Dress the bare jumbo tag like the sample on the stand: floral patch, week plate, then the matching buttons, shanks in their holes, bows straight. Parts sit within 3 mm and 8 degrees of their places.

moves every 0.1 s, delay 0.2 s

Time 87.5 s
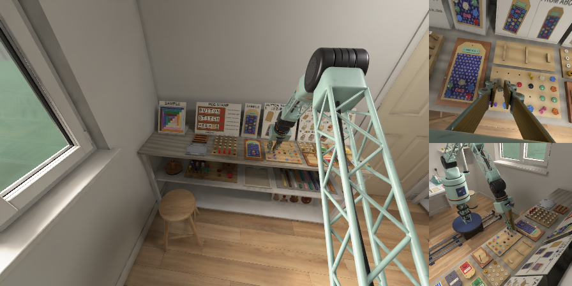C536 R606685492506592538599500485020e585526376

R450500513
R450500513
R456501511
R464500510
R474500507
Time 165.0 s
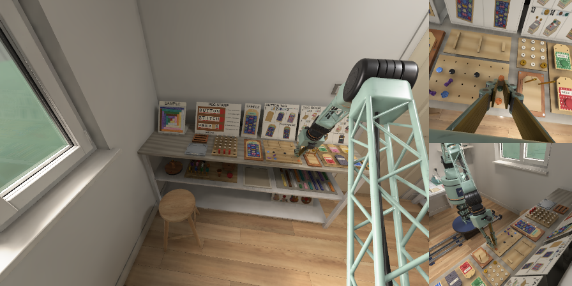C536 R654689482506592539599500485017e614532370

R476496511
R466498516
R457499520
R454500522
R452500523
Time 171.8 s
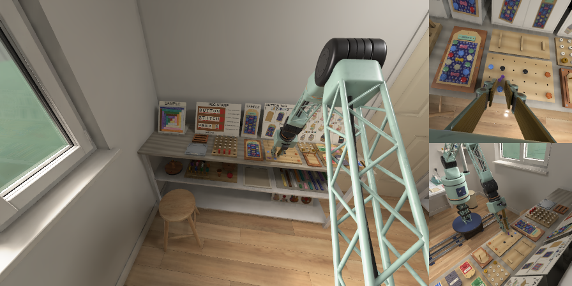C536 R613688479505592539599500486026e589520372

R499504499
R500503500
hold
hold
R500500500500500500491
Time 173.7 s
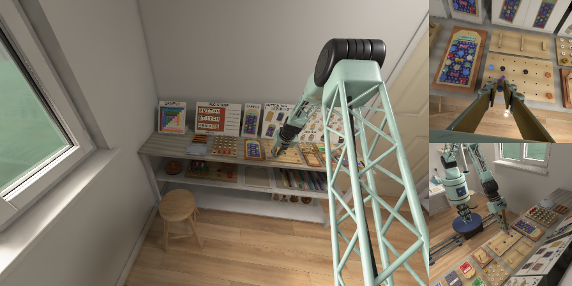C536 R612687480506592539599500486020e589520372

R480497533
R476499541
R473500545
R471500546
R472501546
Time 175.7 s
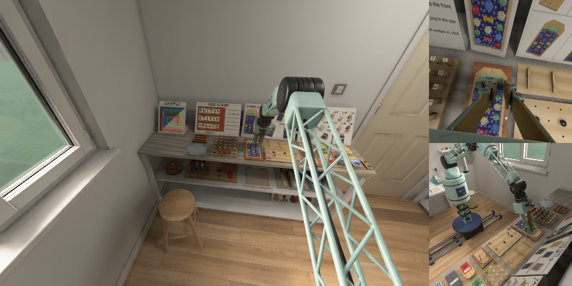C536 R588689519506592538599500486020e572547388

R500504500
hold
R500502500
hold
hold
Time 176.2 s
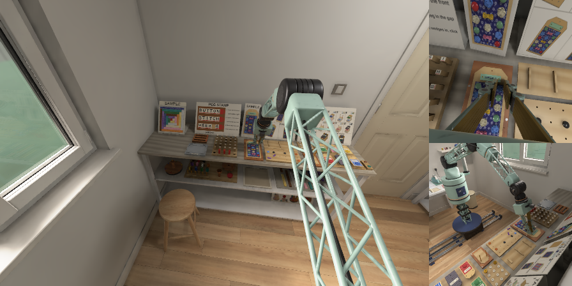C536 R588690519506592539599500486020e572549388

hold
hold
hold
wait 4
R500501500500500500510
R500501500500500500505
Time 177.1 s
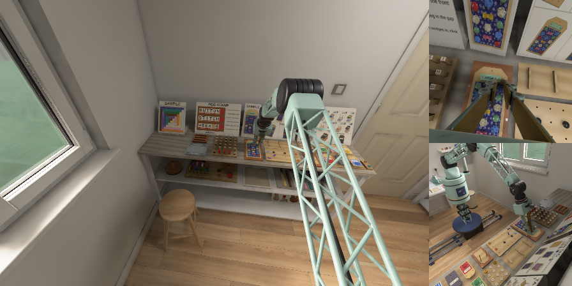C536 R588691519506592539599500486020e572549388

hold
hold
hold
R500496500
R500492500
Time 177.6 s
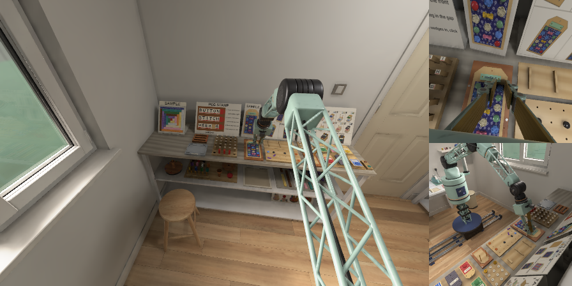C536 R588691519506592539599500486025e572549388

R499488499
R499488498500500500540
R498489496499500500540
R496490492499500500540
R492487485500500500540
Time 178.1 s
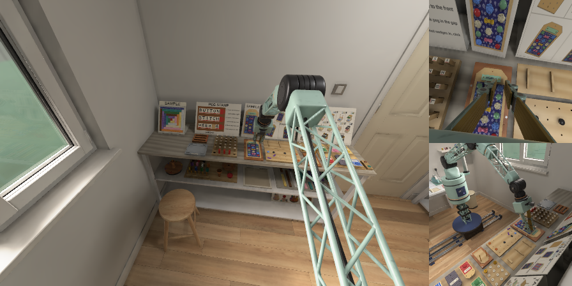C536 R588686519506592539599500486025e572546387

R488481477500500500540
R486475471500500500540
R484474468499500500540
R485475469498500500532
R487478472
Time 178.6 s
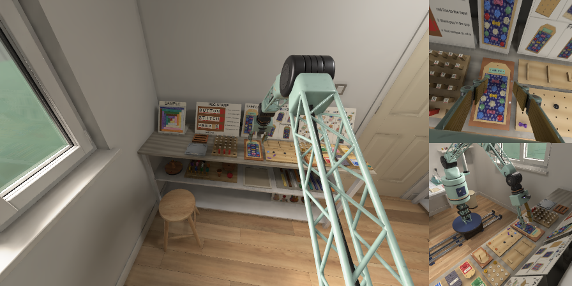C536 R582677508506591540599500486086e569531381

R490484480
R493489487
R497495494
hold
hold
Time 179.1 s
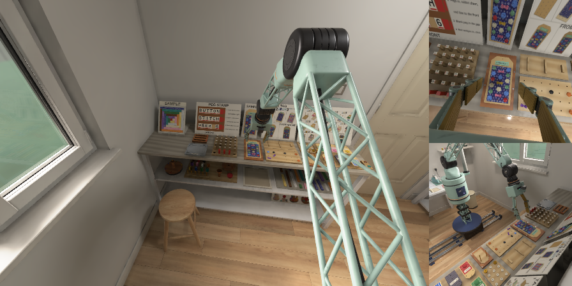C536 R577667496506592540599500486110e565515372

R500501500
hold
hold
hold
hold
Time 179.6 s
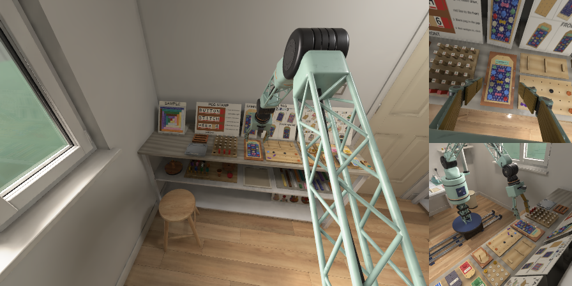C536 R577668496506592539599500486110e565515372

hold
hold
hold
hold
hold
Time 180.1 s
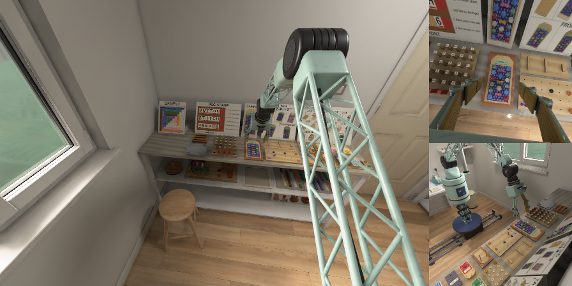C536 R577668496506592539599500486110e565515373

done
